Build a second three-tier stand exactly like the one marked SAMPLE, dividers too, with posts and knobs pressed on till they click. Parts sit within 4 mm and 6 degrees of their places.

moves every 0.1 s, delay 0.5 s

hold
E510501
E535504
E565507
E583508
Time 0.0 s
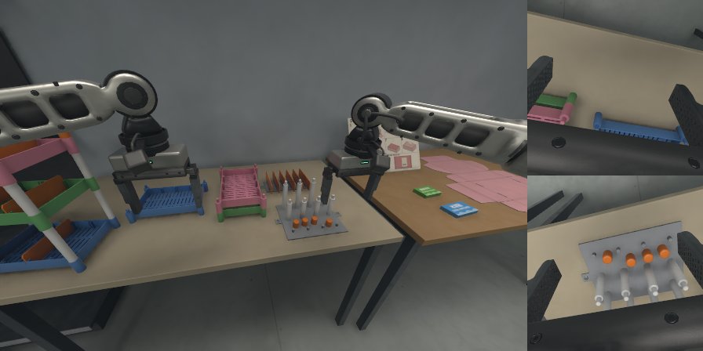C530 R553574338500600500401500483110e606530290 L451565318500600500402500483110e398521270 E491530

E580508
E555505
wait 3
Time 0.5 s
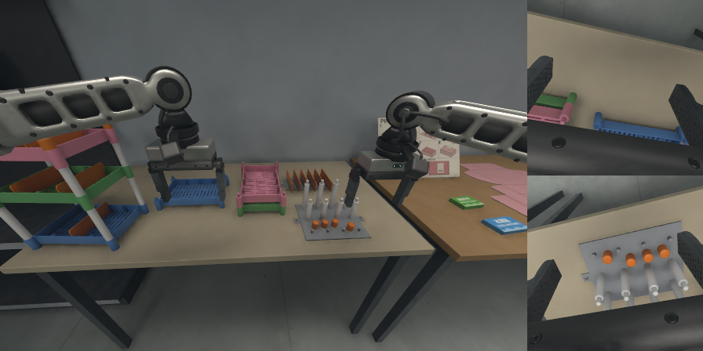C531 R572574328500600500400500500110e616529272 L467565325500600500400500499110e407521287 E500531

hold
hold
hold
hold
B507500491
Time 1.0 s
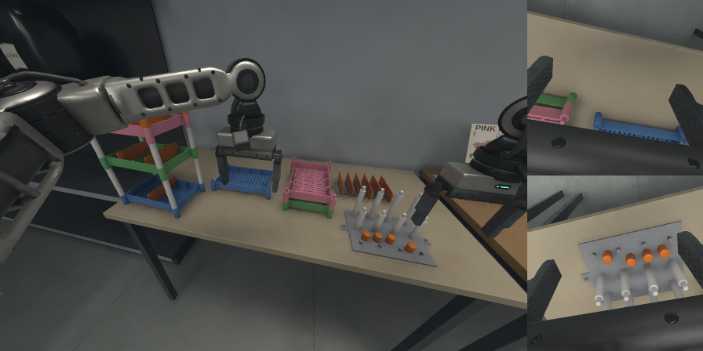C532 R594573308500600500403500523110e624529243 L492564331500600500403500523110e425520308 E514532

B521500476
B537499459
R502502501 L502502502 B548497446
L502501501 B554497438
B554497438
B549498444
B539498455
B524499471
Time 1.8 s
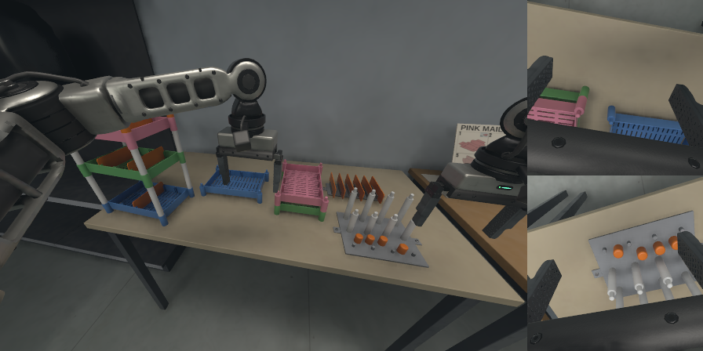C532 R595573308500600500403500524110e624529244 L493564331500600500403500523110e425520308 E514532

R499499499 B509499490
L498499498 B499500508
R498499500 L498499499 B497500522
B497500535
L499500501 B498500547
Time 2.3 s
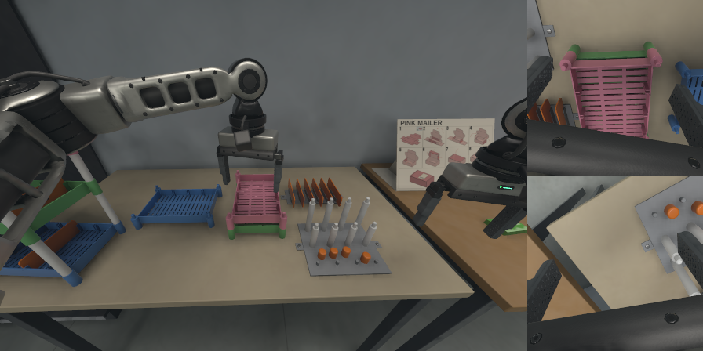C533 R595574308500600500403500523110e624529242 L493565330500600500403500523110e425520307 E514532

R499500501 B497500557
B497500565
L499500500 B497500570
B497500573
B496499573
